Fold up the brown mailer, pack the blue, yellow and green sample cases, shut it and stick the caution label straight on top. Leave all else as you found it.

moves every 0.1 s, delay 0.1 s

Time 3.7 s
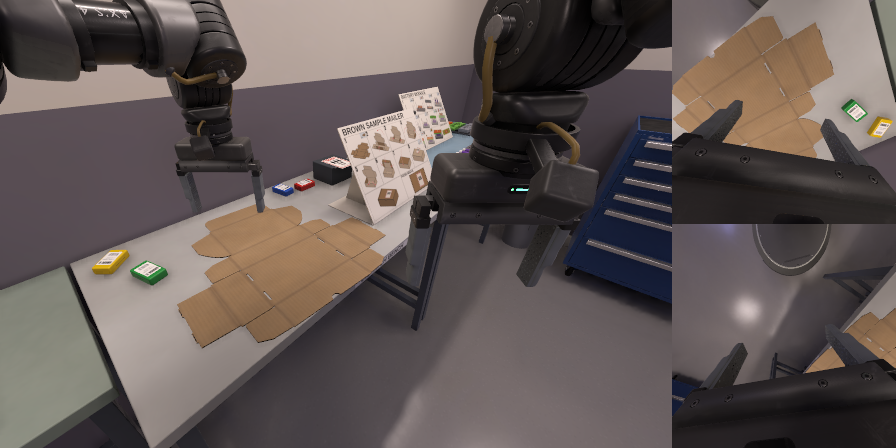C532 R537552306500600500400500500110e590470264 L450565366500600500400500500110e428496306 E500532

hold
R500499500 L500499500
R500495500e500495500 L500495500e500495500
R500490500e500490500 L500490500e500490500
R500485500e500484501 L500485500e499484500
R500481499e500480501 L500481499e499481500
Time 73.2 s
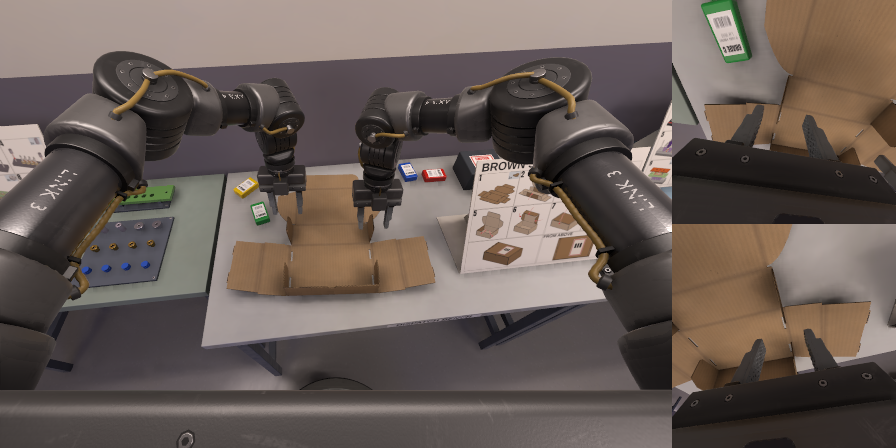C554 R525648355501598479600500504055e566553334 L469648367501598480600500504055e440551333 E500554

R501510498500501500490 L501515497500500500480
R501519495 L502529495
R501522494 L501532493
R501516497 L501522496
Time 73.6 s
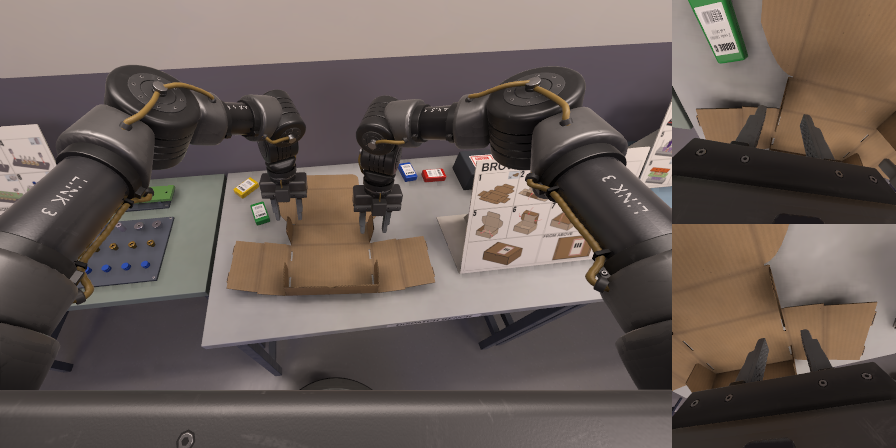C554 R525653354501598479600500504045e566555334 L469655365501598479600500504041e440555333 E500554

R501509498 L500511498
hold
hold
L500500499
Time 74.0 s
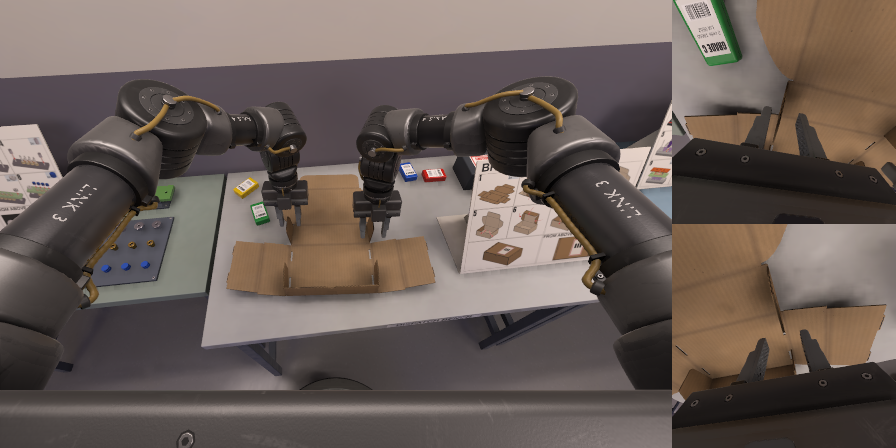C554 R526656354501598479600500503045e566558333 L469659365501598480600500504035e441559332 E500554

hold
hold
hold
R499499500 L499500500
hold
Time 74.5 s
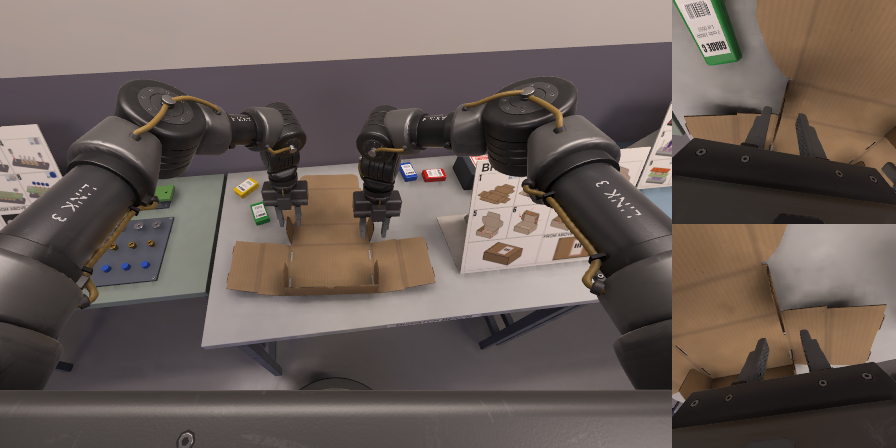C554 R526656353501598479600500503045e566558333 L469659365501598480600500504035e441559332 E500554

hold
hold
L500500500500501500465
hold
R500500500
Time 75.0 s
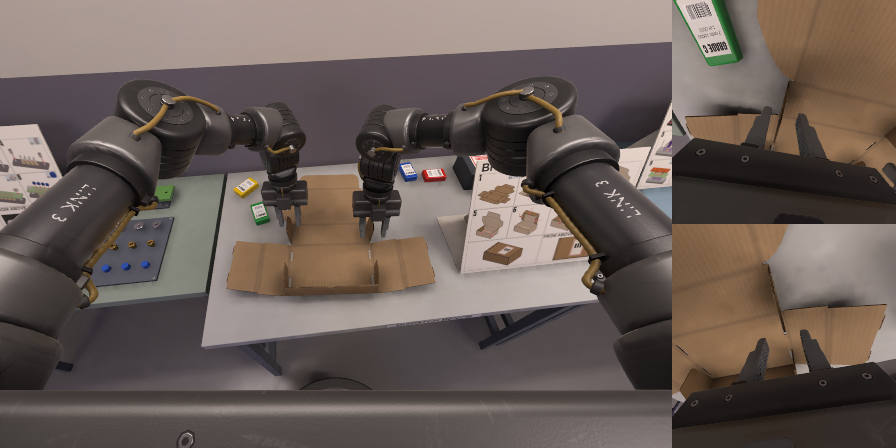C554 R525656354501598479600500503045e566558333 L469659365501598480600500504035e440559332 E500554

hold
hold
hold
hold
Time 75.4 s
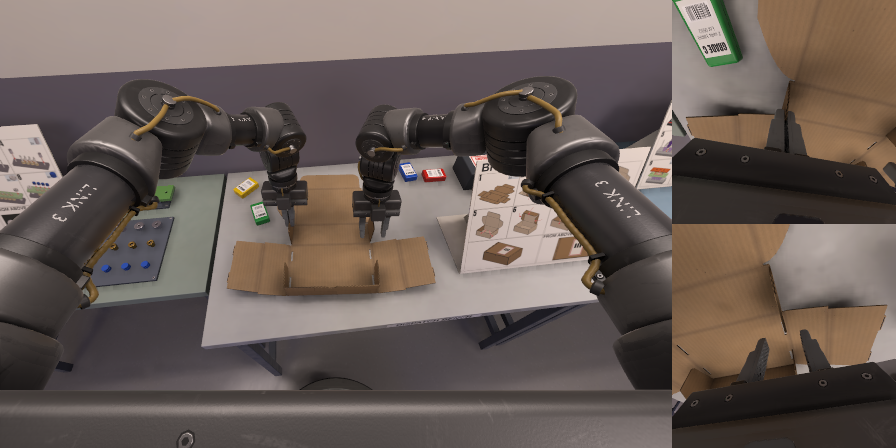C554 R525656354501598479600500503045e566558333 L469659365500598480600500503002e441559332 E500554

L500498497506500500500
L500496494512500500500
R500500500 L500495493516500500500
L500495492516500500500
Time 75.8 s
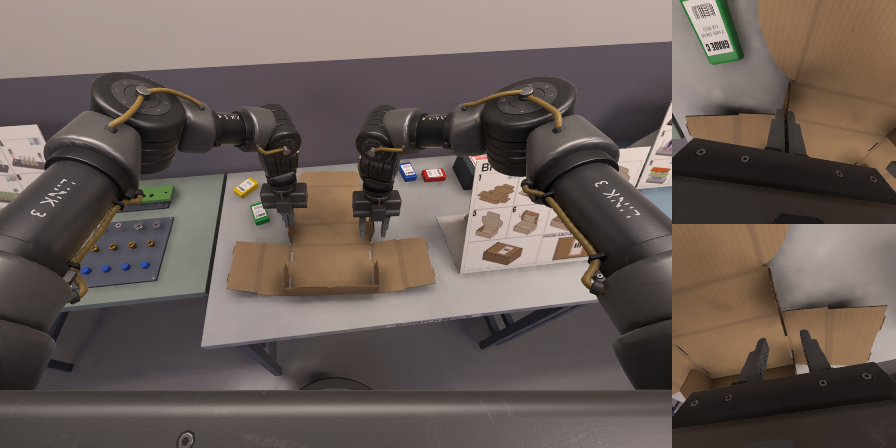C554 R525656354501598479600500503045e565558333 L469658363500599489600500503002e434557332 E500554

L500496492516500500500
L501496492517500500500
L501497492517500500500e487493499
L501497492517500501500e492495499
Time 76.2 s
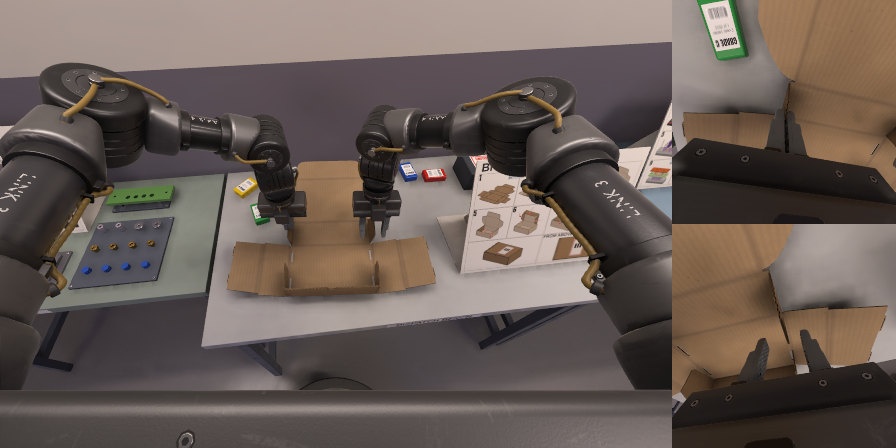C554 R525656354501598479600500503045e566558333 L469657360500599511600500503002e424554332 E500554

L500498491517500501500e494497500
L500498492517500500500
L500500491516500500500
L500501491516500501500
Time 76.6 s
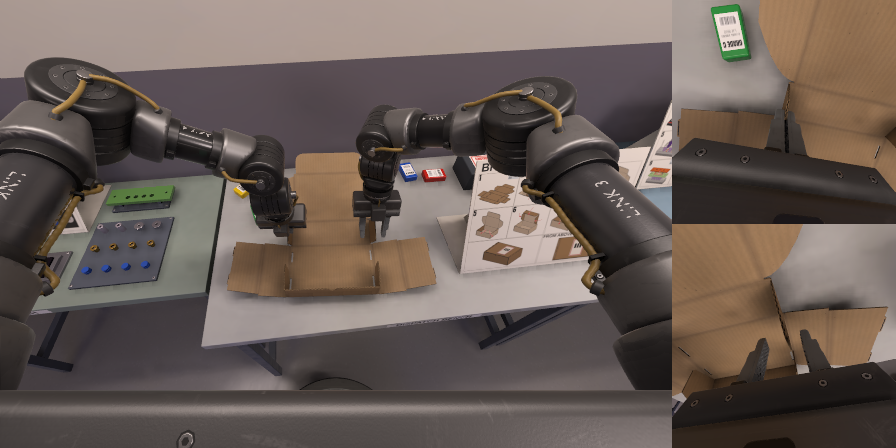C554 R525656354501598479600500503045e566558333 L469656357499595532600500503002e421552332 E500554

L500501491517500501500
L501501491517500501500
L500501491517500501500e513519501
L500502492516500501500e514526499
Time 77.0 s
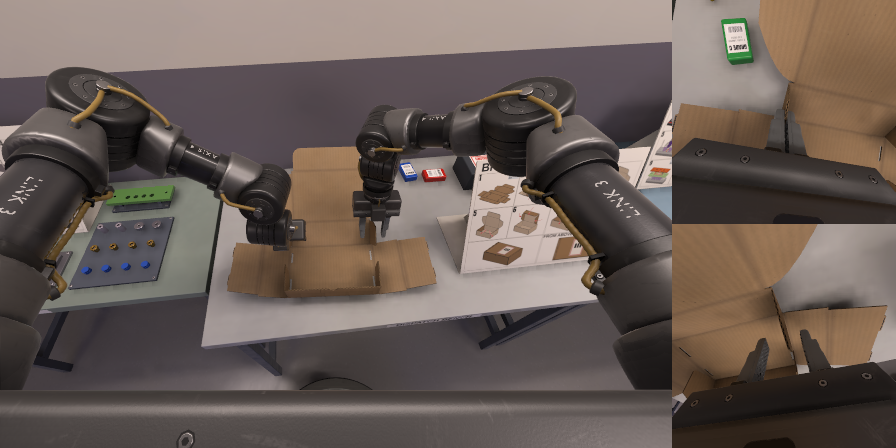C554 R525656354501598479600500503045e566558333 L469655354498586552600500504002e423555332 E500554

L500502495e510520498
hold
L501501500501500500500
hold
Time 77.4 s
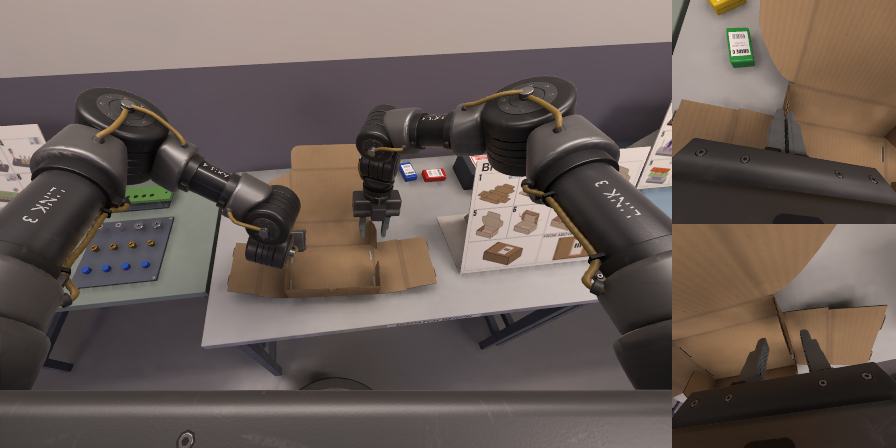C554 R525656354501598479600500503045e566558333 L469655352498579561600500504002e427561332 E500554

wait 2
R500500500500500500460
R500500500500500500460
R500500500500500500460
R500500500500500500462
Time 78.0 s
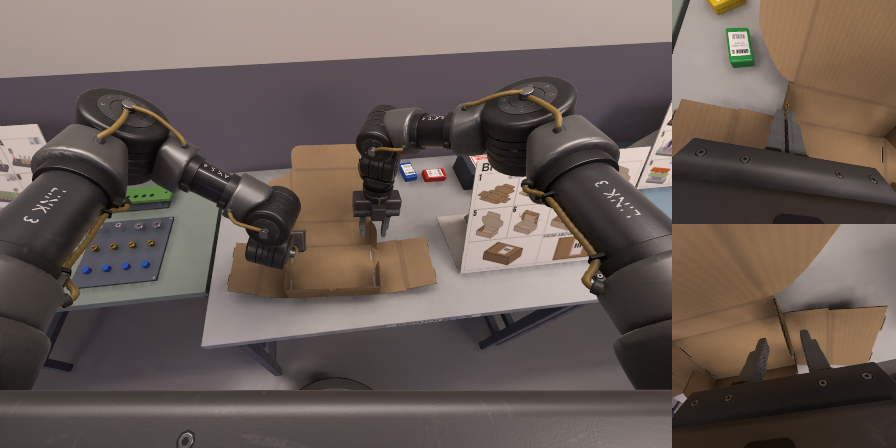C554 R525656354501598479600500503038e566558333 L469655352498579562600500504002e427562332 E500554

hold
hold
hold
hold
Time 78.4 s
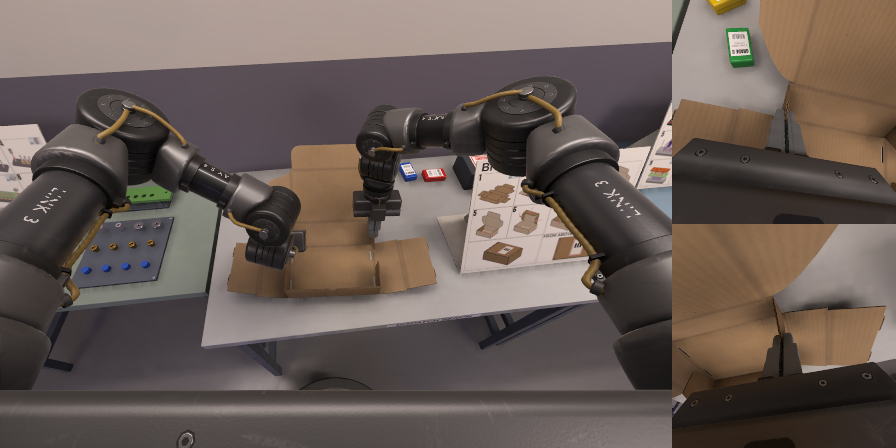C554 R526656354501598479600499503002e565558333 L469655352498579562600500504002e427562332 E500554

hold
hold
L500501500500500500528
hold
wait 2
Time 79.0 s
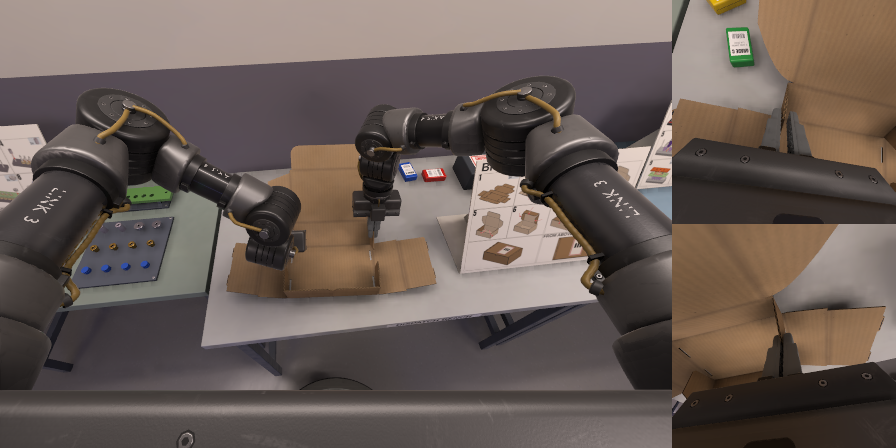C554 R525656354501598479600499504002e565558333 L469656352498579561600500504018e427562332 E500554

R500500500
L500500500
L500497498
L500492494
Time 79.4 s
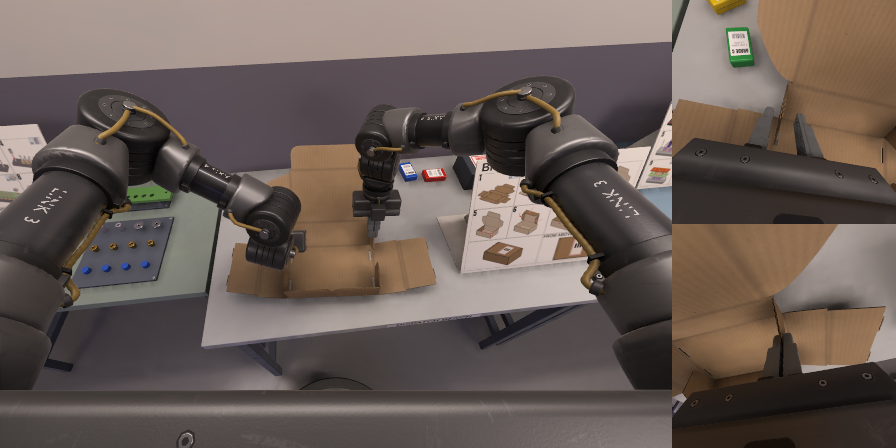C554 R525656354501598479600500504002e565558333 L469656352498579562600500504030e427562332 E500554

L500487490
L501485488e514487502
L501484488e519480504
L501484488e526474502
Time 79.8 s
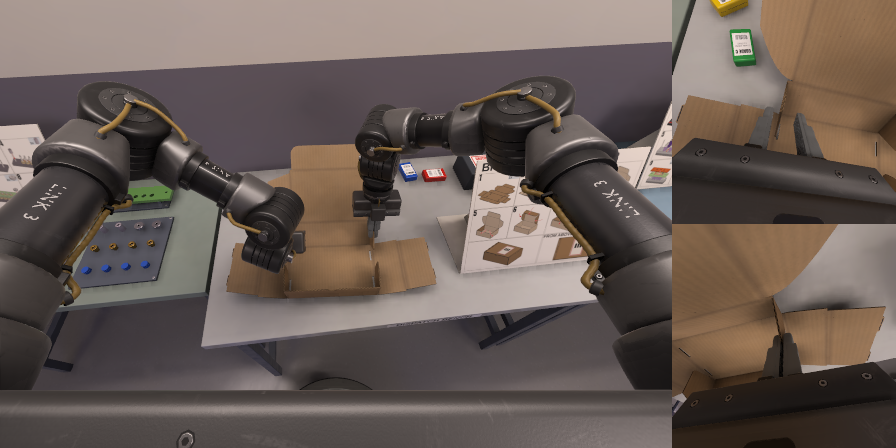C554 R526656354501598478600499504002e565558333 L469652349498579562600500504030e430559332 E500554

R500501498504500501500 L489487487499500501500e516472501
R501502495510500501500 L471490486496500501500e485475499
R500503492516500501500 L455493485494500500500e448486496
R499504491518500500500 L448495485493500500500e427495491
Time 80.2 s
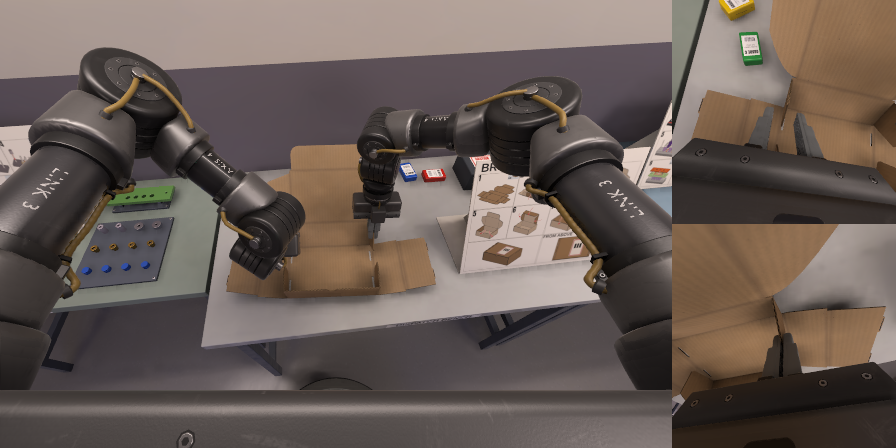C554 R525656353501599484600500504002e568558333 L465647343498580560600500503030e433549333 E500554

R499504491518500500500 L447499489494500499500
R499505491517500501500 L447504496496500500500e406515471
R500506491517500501500 L448509502498500500500e403523461
R501507491517500501500 L448512506e410522452
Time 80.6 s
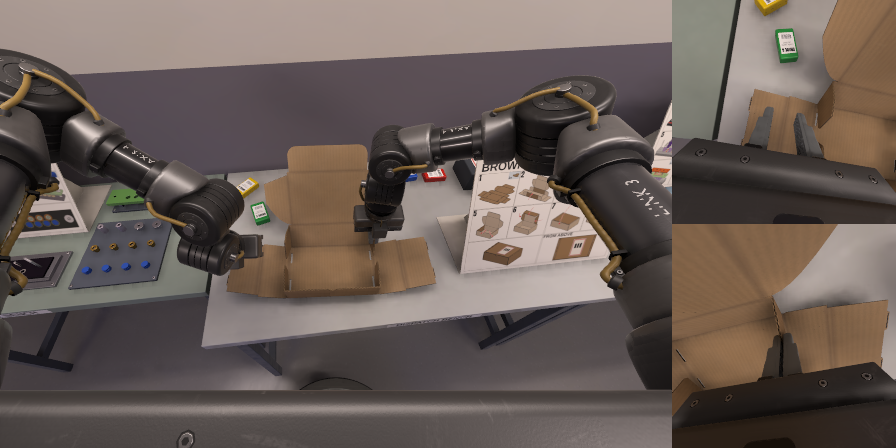C554 R526658350500600508600499504002e577558333 L446646339498584554600500504030e403550327 E500554

R501507491518500501500 L448514509
R501508491517500501500 L449513510
R500508492517500501500 L459511509
R500509492517500500500 L477506505
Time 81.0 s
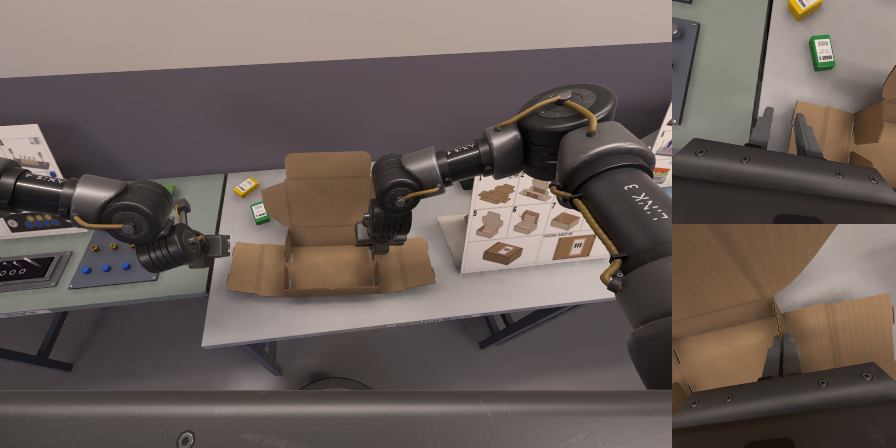C554 R526659347499595531600500503002e578560332 L426651342497585553600501504030e372557307 E500554

R500507494512500500500
R501505496507500500500
hold
hold
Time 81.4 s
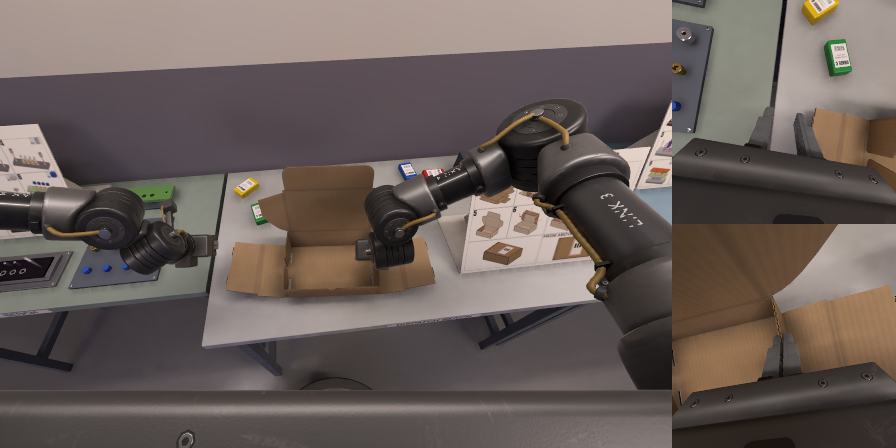C554 R526661345498588548600500503002e574565332 L420652343498585553600500504030e366559300 E500554

R501502500499500500500
hold
hold
hold
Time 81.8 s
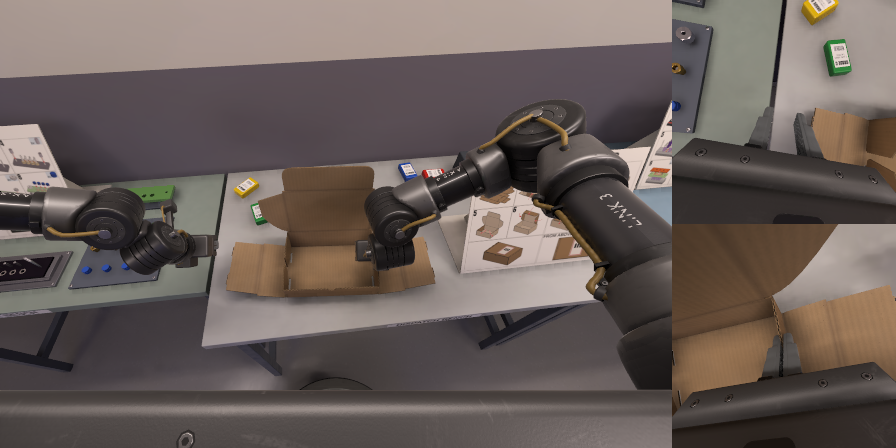C554 R526661345498588548600500503002e574565332 L420652343498584553600500504030e366559300 E500554

hold
hold
L501500500
hold
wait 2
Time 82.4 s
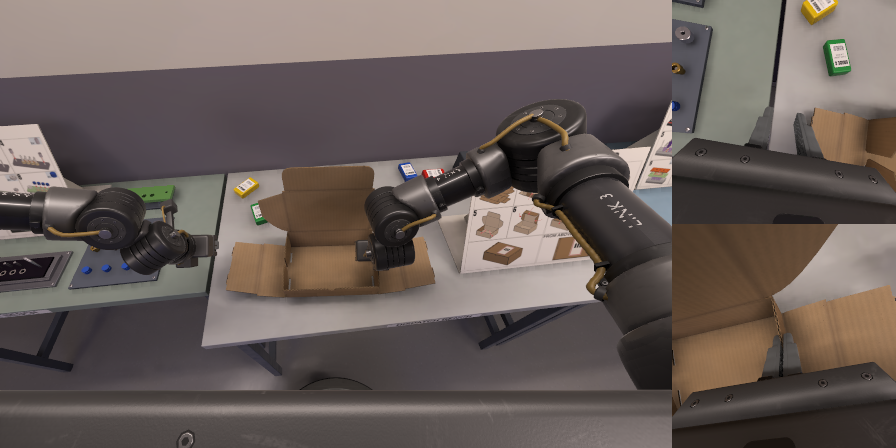C554 R526661345498588548600500504002e574565332 L420652343498584553600500503030e366559301 E500554

L500514498500500500530
L500527497
L500533495499499500500e502523498
L501527497e504518500
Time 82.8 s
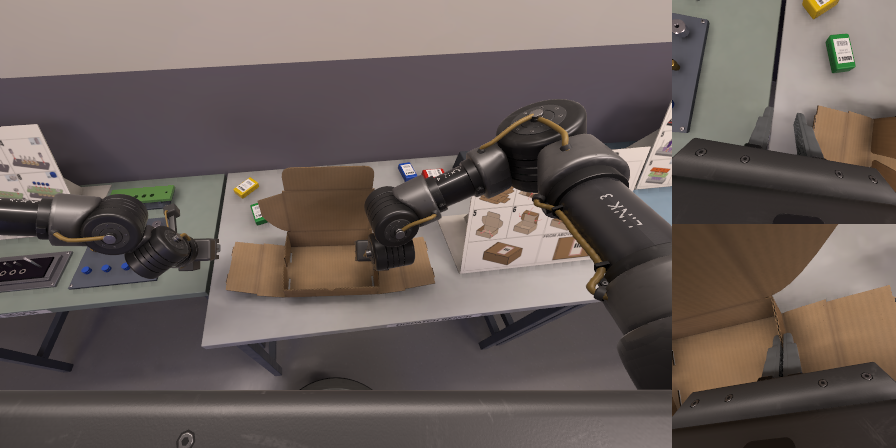C554 R526661345498588548600500504002e574565332 L420657343498585553600500504034e366563300 E500554

L507516498500500499500e505511503
L513503499501500497500
L516491501501500493500
L517485501500500490500
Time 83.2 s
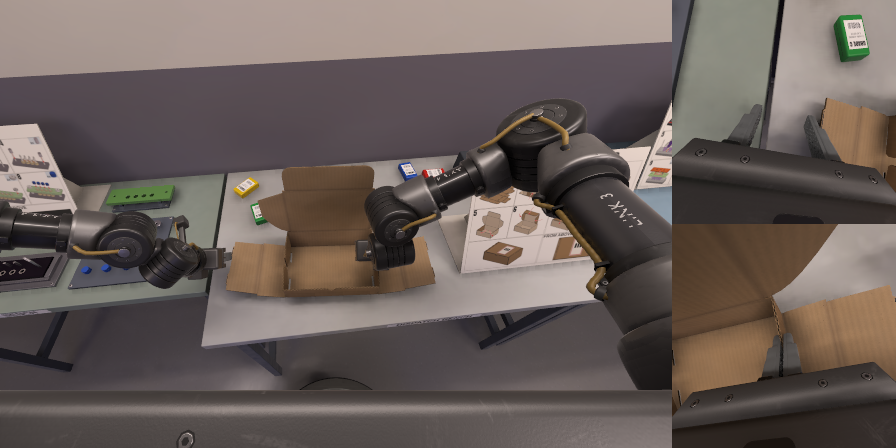C554 R526661344498588548600500503002e574565332 L422664342499585553600499504060e368567301 E500554

L519482501500500487500
L523482501501500485500
L527482501501501484500
L530484501500501484500
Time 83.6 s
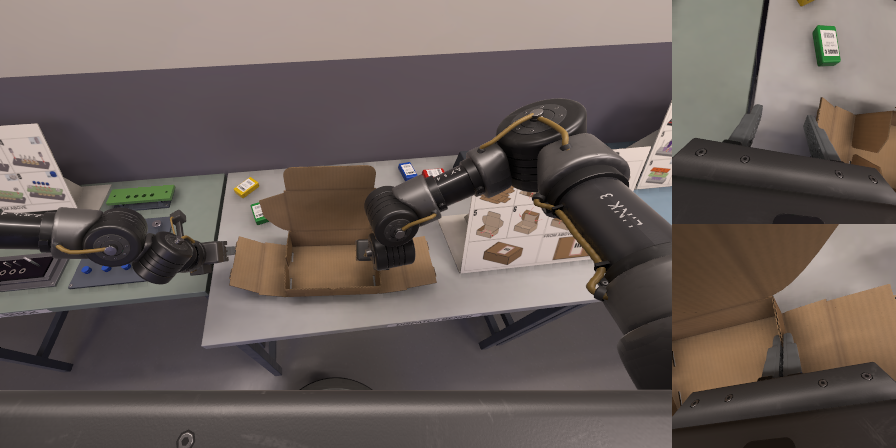C554 R526661345499588548600500503002e574565332 L429658342511583554598483505059e364565297 E500554

L532486502500501484500
L533489502500500484500e500505499
L533494502501500486500e505509503
L534499502501500488500
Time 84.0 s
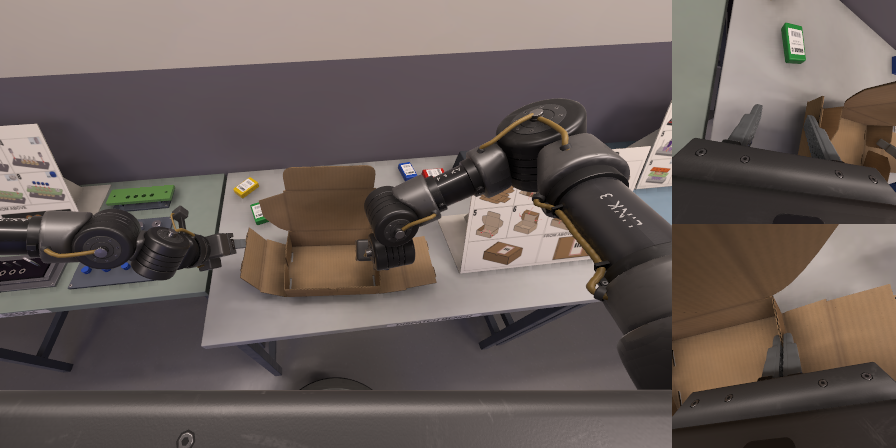C554 R526661345499588548600500503002e574565332 L440652343529579554593463504059e362566294 E500554

L535503502500501491500
L533502501500501494500
L532501501
L531501501500500499500
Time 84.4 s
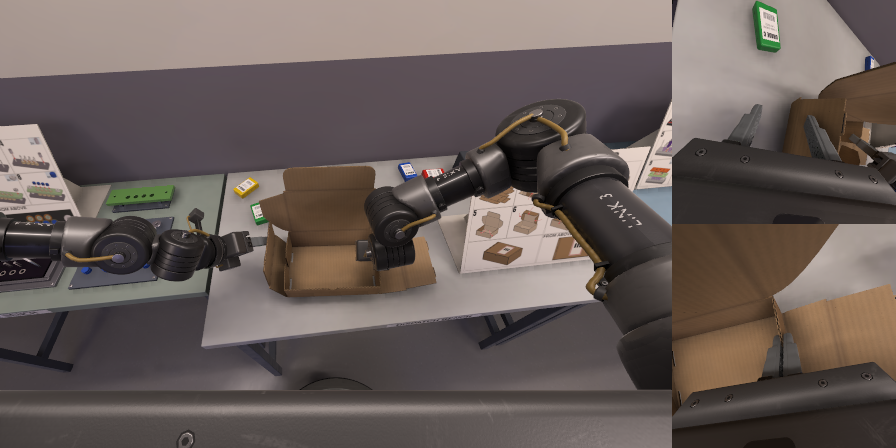C554 R526661345499588548600500503002e574565332 L453652343539574555587451504060e366571298 E500554

L531500501
L530501501e526504523
L530501501e528503523
L531502502500500501500e530503524
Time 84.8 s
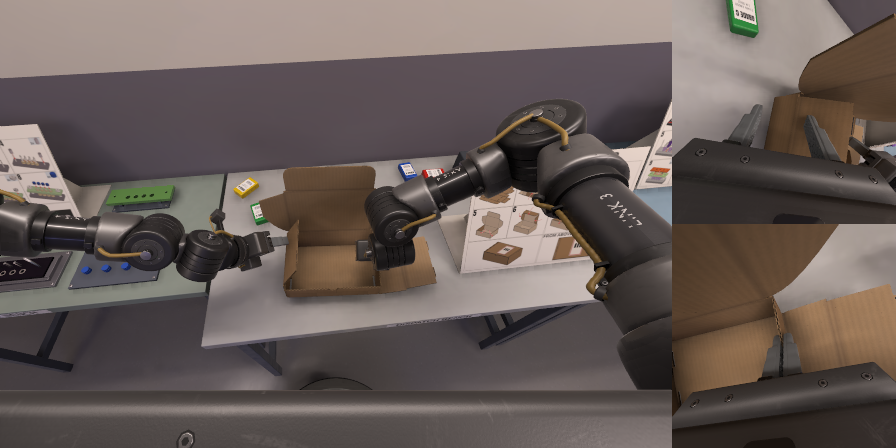C554 R526661345499588548600500503002e574565332 L464652343540573555587450504059e375574305 E500554

L528504502500500506500
L521507501499501511500
L512507501499501517500
L505507500499500520500
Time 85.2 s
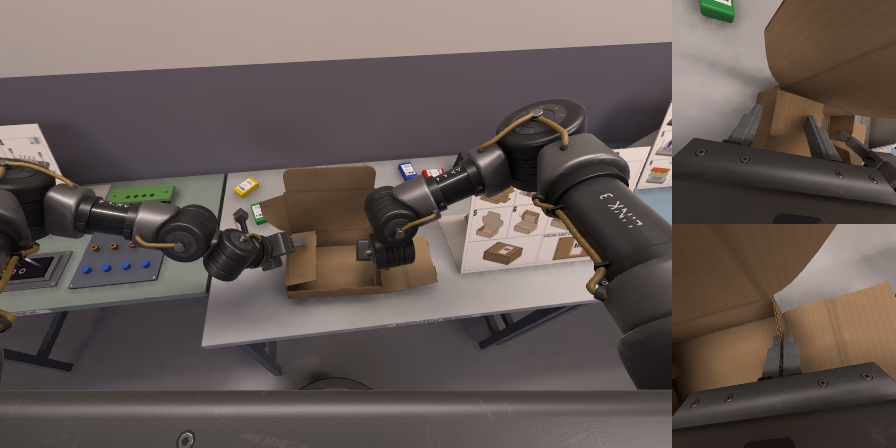C554 R526661345499588548600500503002e574565332 L474653344535576555590456504060e388574316 E500554

L502506501499500522500
L500507502499499522500
L500507502499499522500
L499507502499499521500e573486514
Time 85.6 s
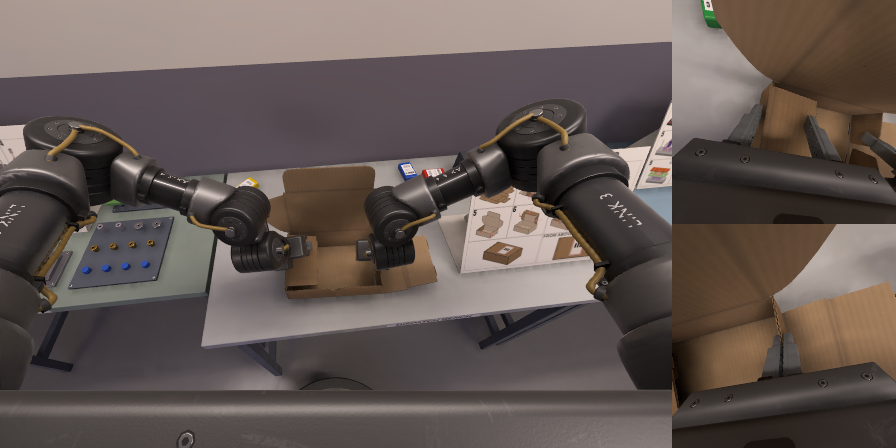C554 R526661345499588548600500503002e574565332 L476655344515583553598480504060e413568328 E500554

L499505502500499515500e553489508
L498502502e528493503
hold
hold
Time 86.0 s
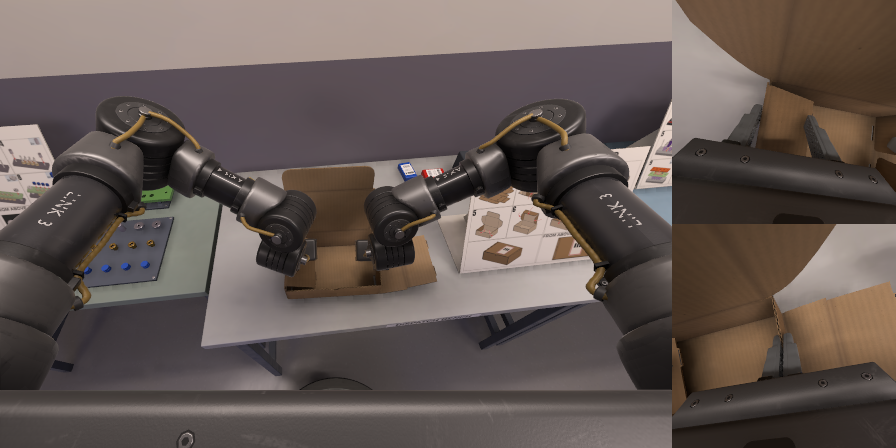C554 R526661345499588548600500503002e573565332 L476657344499584554600499504060e432564332 E500554

hold
hold
hold
L498505500500500501480
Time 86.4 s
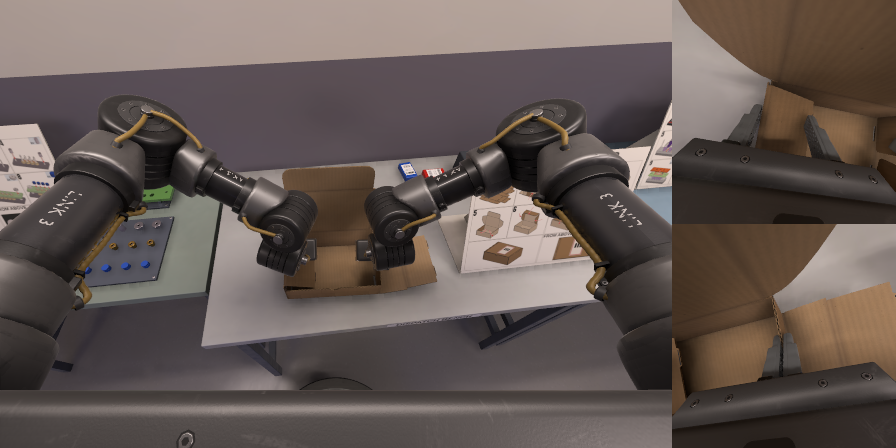C554 R526661345499588548600500503002e574565332 L476657344498585553600499504060e433564332 E500554

L497509500501499501500
L496512499
L499513498501499499500
L500514497501500499500
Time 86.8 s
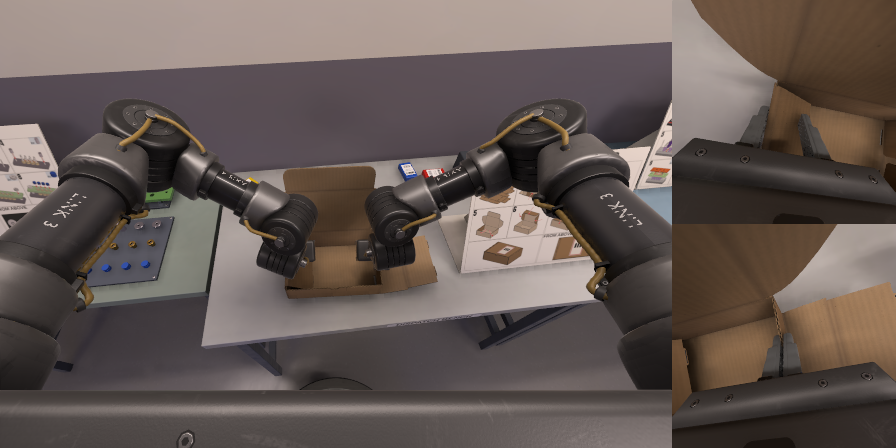C554 R527661345499588548600500503002e574565332 L475659344496584555600501506042e434566332 E500554

L499513498502500500500
L499509498501500500500
L500505499
hold
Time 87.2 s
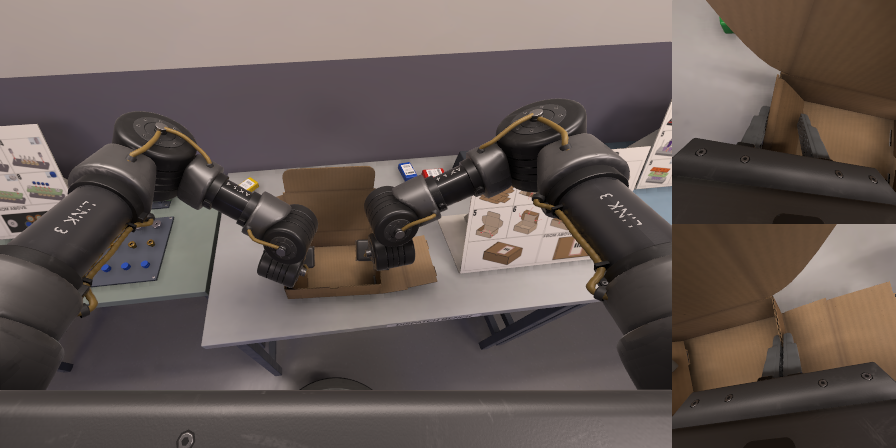C554 R526661345499588548600500503002e574565332 L474663343496582557600500506041e434570331 E500554

hold
hold
L498502500500500500490
L495502500500500500490
L493502500501500500490
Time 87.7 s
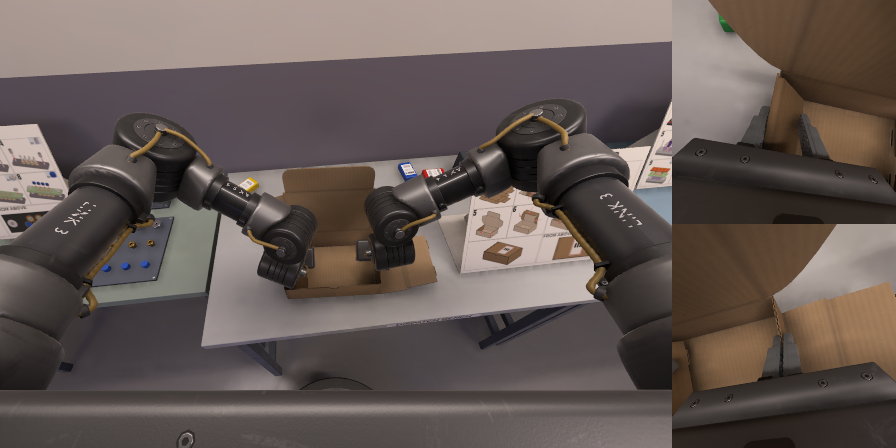C554 R526661345499588548600500503002e574565332 L474663343496582556600500506040e433570331 E500554

L493502500
L496501500501500500490
L497501500500500500489
hold
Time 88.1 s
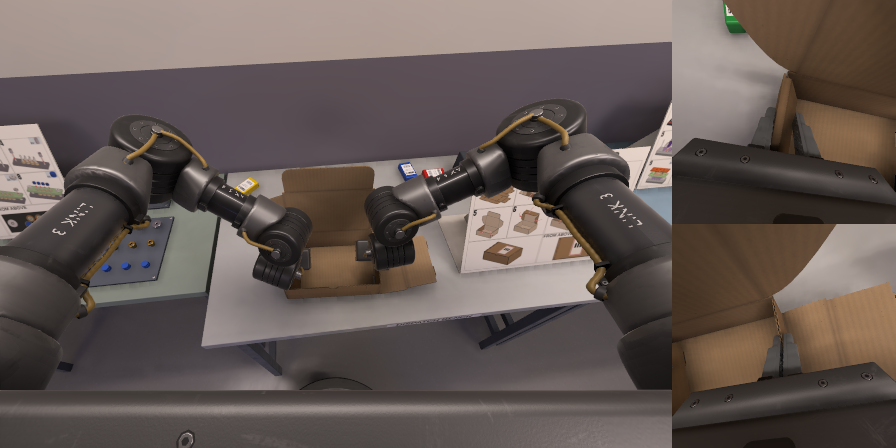C554 R526661345499588548600500503002e574565332 L472664343497582557600500506025e432570331 E500554

L500501500500500501500
L500501500500500501495
hold
hold
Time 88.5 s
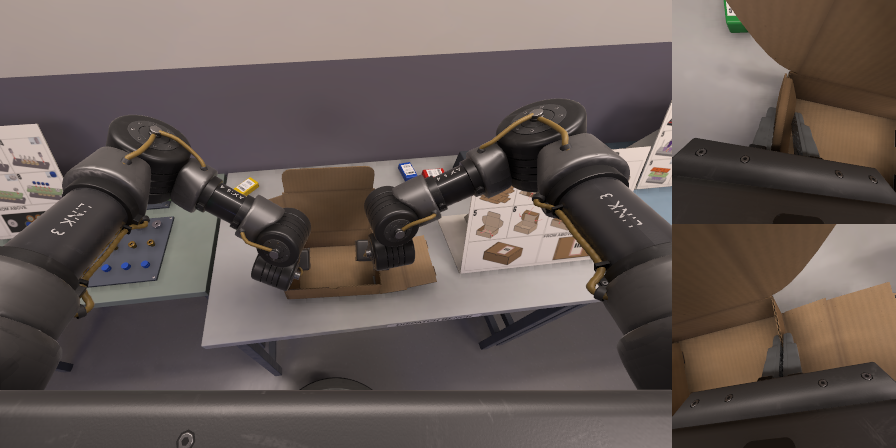C554 R526661345499588548600500503002e574565332 L471664343497582558600499506024e431571331 E500554

hold
L498500501500500501490
L497499500
L497499501500500502490
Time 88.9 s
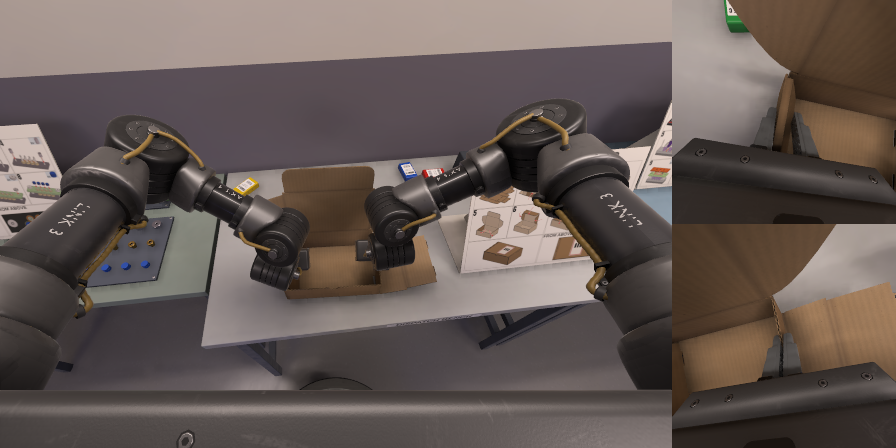C554 R526661345498588548600500503002e574565332 L471663343498582558600498506022e430570331 E500554

L497499501500500502490
L498499501500500502490
L498499501500500502490
hold
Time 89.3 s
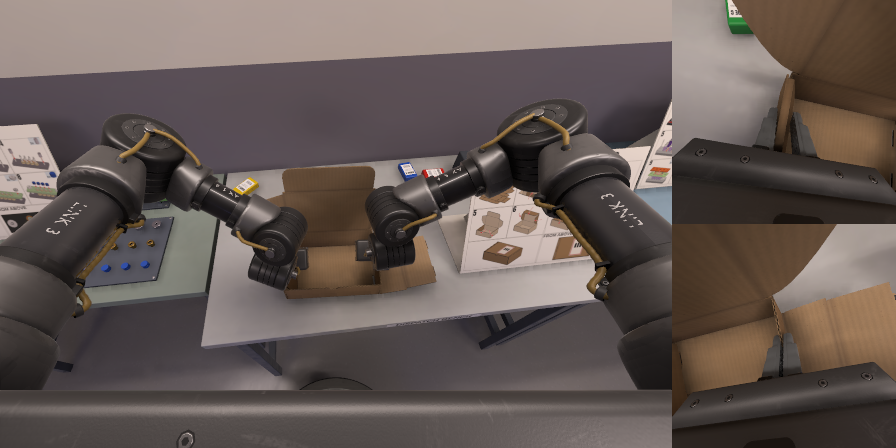C554 R526661345498588548600500503002e574565332 L471663343498582558600498506020e429570331 E500554

hold
L499500500
hold
hold
hold
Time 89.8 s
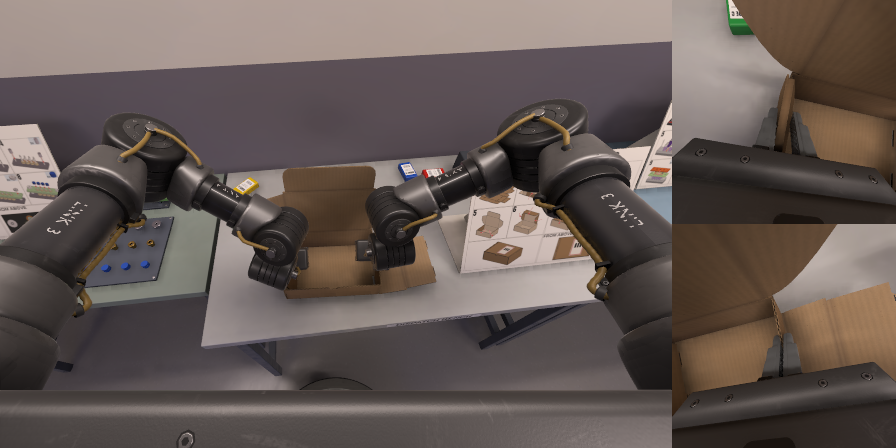C554 R526661344498588548600501503002e575565332 L471662343497582558600499506019e430570331 E500554

L497503501
L494505501
L491505500
L490503500
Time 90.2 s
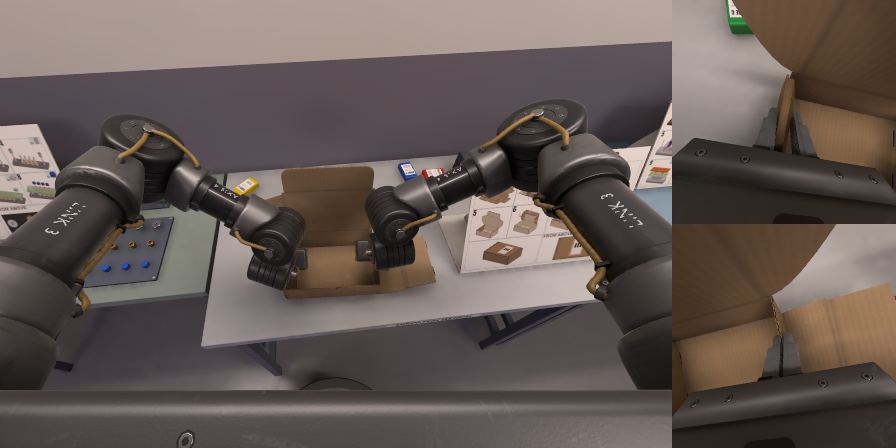C554 R525661344498588548600500504002e574565332 L470663343498581558600498506019e429570330 E500554

L492502500
hold
hold
L501502501
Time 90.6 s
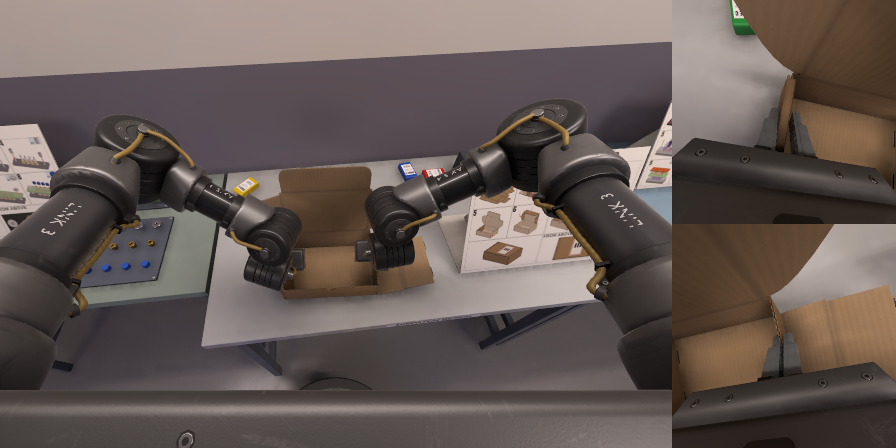C554 R525661344497588548600500505002e574565332 L469663343498581558600498506017e427570330 E500554

L505502501
L506502501
hold
hold
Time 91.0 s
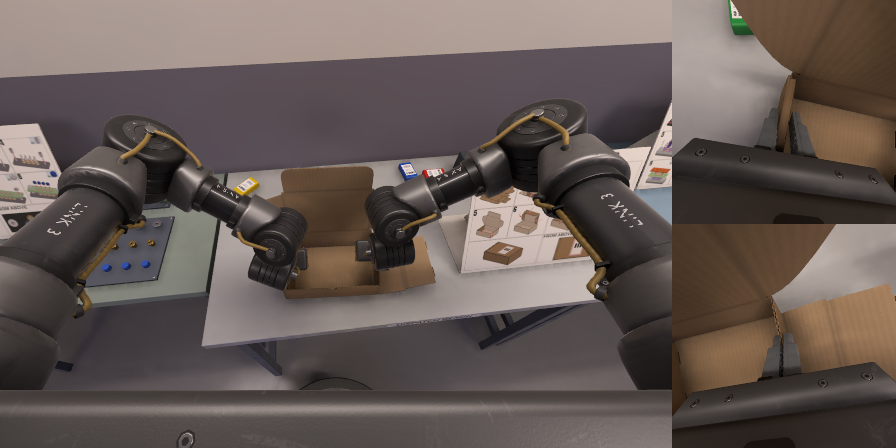C554 R526661344498588548600500504002e575565332 L470663343497581558600499506017e430570331 E500554

hold
hold
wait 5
L499505500499500501510
L497506500498500501500
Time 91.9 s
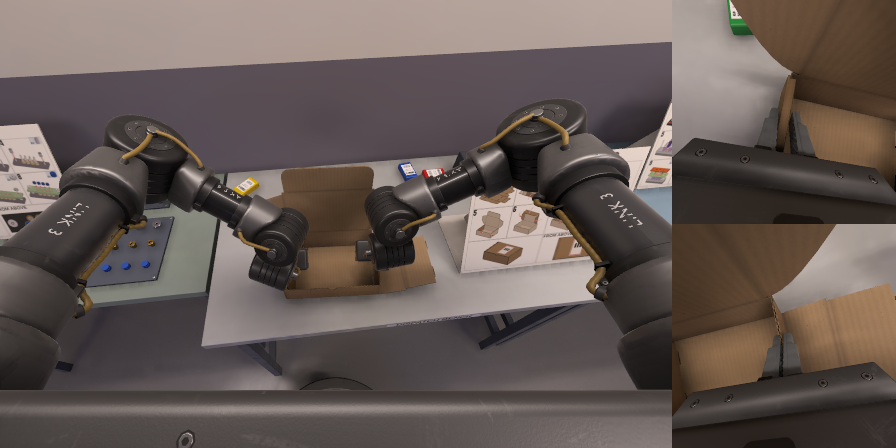C554 R526661344498588548600500504002e574565332 L470663343497581558600499506017e430570331 E500554

L495507500
L494503501
L493500500
L492499500
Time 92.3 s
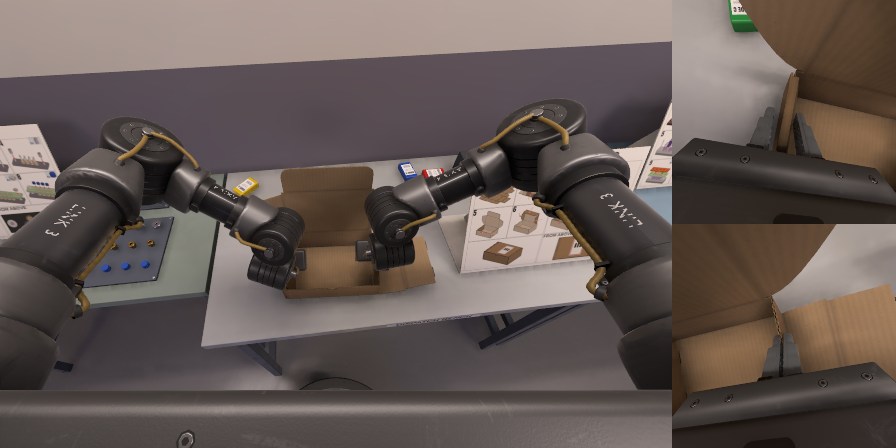C554 R525661344498588548600500504002e574565332 L469664343497582557600500506028e428571330 E500554

L491499499
L491499499
Le500496500
hold
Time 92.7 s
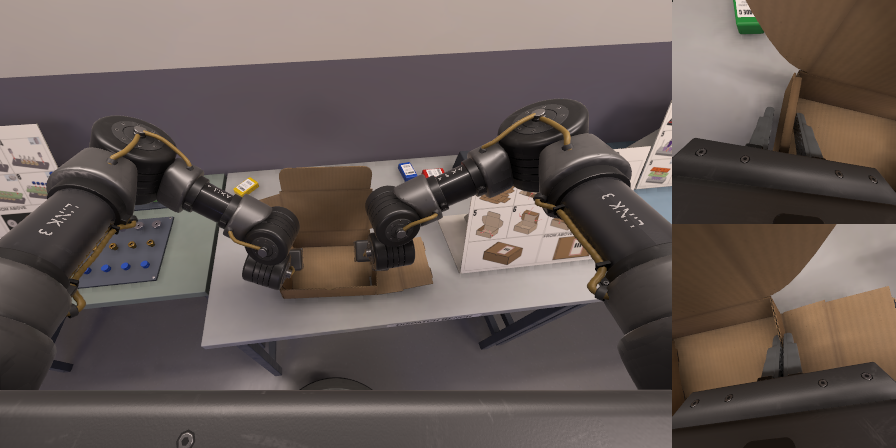C554 R525661344496588548600501505003e575565332 L467664343497582557600499506029e426570330 E500554

hold
hold
L503502500499500505500
L509503500499500509500e540498503
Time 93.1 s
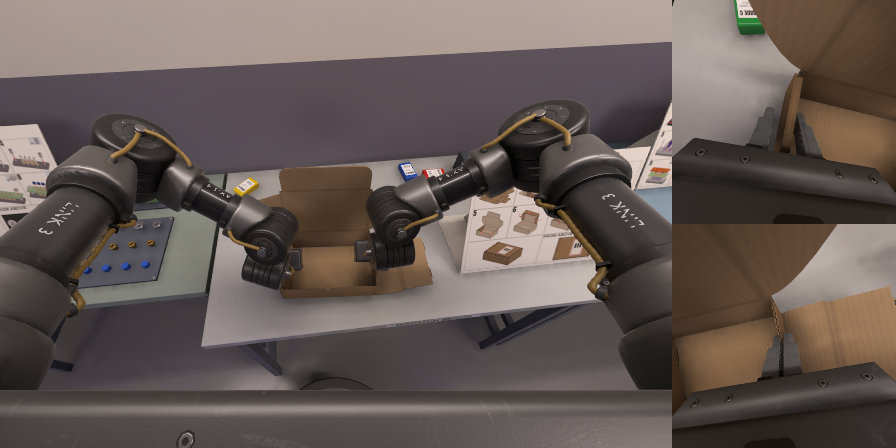C554 R525661344496588547600501506002e575565332 L467664343497582557600499506029e426570330 E500554

L511503500499500512500e552496502
L508501501500500512500e547494501
L504501501500499510500e537497498
L501501500500499508500e529497498
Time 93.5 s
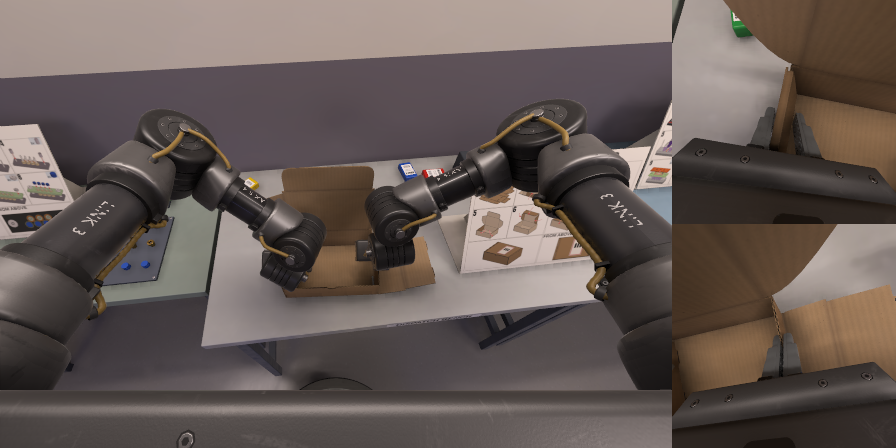C554 R526661345498588548600500503002e574565332 L470665343486582556599514506027e441569331 E500554

L500500501500499505500
L500501501500500503497
hold
hold
